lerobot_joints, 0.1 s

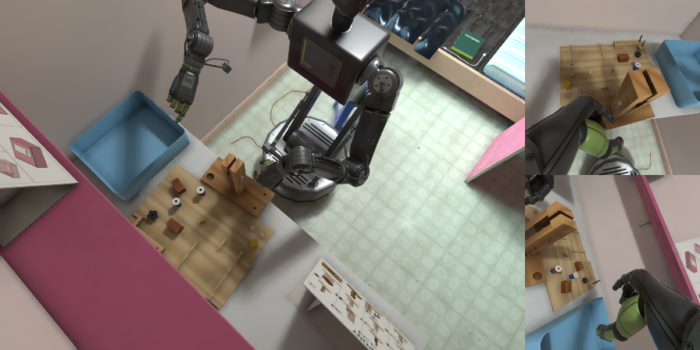R joints 105 63 -91 117 61 -58 18, 540 -235 316, 44 -23 -87, 75 62 22, 47, tips 15 4 124, 15 89 125, 6 44 74, -10 40 66, -21 39 60. L joints 42 20 -24 109 51 -102 72, 479 62 186, -25 -64 -73, -89 -13 43, 15, tips 15 -25 124, 15 -68 125, 7 -43 74, -10 -40 66, -21 -39 59. Torso joints 404. Base. Camera 803 361 1261, -27 -24 -93, -67 74 1
{"right_j1.pos": 104.9, "right_j2.pos": 62.7, "right_j3.pos": -90.5, "right_j4.pos": 116.7, "right_j5.pos": 61.2, "right_j6.pos": -57.6, "right_j7.pos": 18.3, "right_grip.pos": 49, "right_thumb_x.pos": 15.1, "right_thumb_y.pos": 4.3, "right_thumb_z.pos": 124.3, "right_index_x.pos": 14.8, "right_index_y.pos": 89.4, "right_index_z.pos": 125.4, "right_middle_x.pos": 6.0, "right_middle_y.pos": 43.8, "right_middle_z.pos": 74.4, "right_ring_x.pos": -9.8, "right_ring_y.pos": 40.2, "right_ring_z.pos": 65.8, "right_little_x.pos": -21.5, "right_little_y.pos": 38.8, "right_little_z.pos": 59.8, "left_j1.pos": 41.7, "left_j2.pos": 19.7, "left_j3.pos": -24.0, "left_j4.pos": 108.6, "left_j5.pos": 50.7, "left_j6.pos": -101.9, "left_j7.pos": 72.2, "left_grip.pos": 16, "left_thumb_x.pos": 15.1, "left_thumb_y.pos": -25.5, "left_thumb_z.pos": 124.4, "left_index_x.pos": 14.9, "left_index_y.pos": -67.7, "left_index_z.pos": 125.3, "left_middle_x.pos": 6.7, "left_middle_y.pos": -43.1, "left_middle_z.pos": 73.8, "left_ring_x.pos": -10.3, "left_ring_y.pos": -40.2, "left_ring_z.pos": 66.1, "left_little_x.pos": -21.2, "left_little_y.pos": -39.3, "left_little_z.pos": 59.3, "t1.pos": 404.2, "forward.pos": 0.0, "left.pos": 0.0, "turn_left.pos": 0.0}

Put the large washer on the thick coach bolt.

{"right_j1.pos": 103.6, "right_j2.pos": 65.1, "right_j3.pos": -91.2, "right_j4.pos": 108.0, "right_j5.pos": 74.8, "right_j6.pos": -51.3, "right_j7.pos": -4.8, "right_grip.pos": 49, "right_thumb_x.pos": 15.1, "right_thumb_y.pos": 3.8, "right_thumb_z.pos": 124.4, "right_index_x.pos": 14.8, "right_index_y.pos": 89.6, "right_index_z.pos": 126.0, "right_middle_x.pos": 6.0, "right_middle_y.pos": 43.8, "right_middle_z.pos": 74.3, "right_ring_x.pos": -9.8, "right_ring_y.pos": 40.1, "right_ring_z.pos": 65.7, "right_little_x.pos": -21.3, "right_little_y.pos": 38.8, "right_little_z.pos": 59.8, "left_j1.pos": 41.7, "left_j2.pos": 19.7, "left_j3.pos": -24.1, "left_j4.pos": 108.5, "left_j5.pos": 50.7, "left_j6.pos": -101.9, "left_j7.pos": 72.2, "left_grip.pos": 15, "left_thumb_x.pos": 15.2, "left_thumb_y.pos": -25.4, "left_thumb_z.pos": 124.2, "left_index_x.pos": 14.9, "left_index_y.pos": -67.3, "left_index_z.pos": 125.4, "left_middle_x.pos": 6.6, "left_middle_y.pos": -43.1, "left_middle_z.pos": 73.6, "left_ring_x.pos": -10.3, "left_ring_y.pos": -40.2, "left_ring_z.pos": 66.2, "left_little_x.pos": -21.6, "left_little_y.pos": -39.4, "left_little_z.pos": 58.5, "t1.pos": 404.2, "forward.pos": 0.0, "left.pos": 0.0, "turn_left.pos": 0.0}
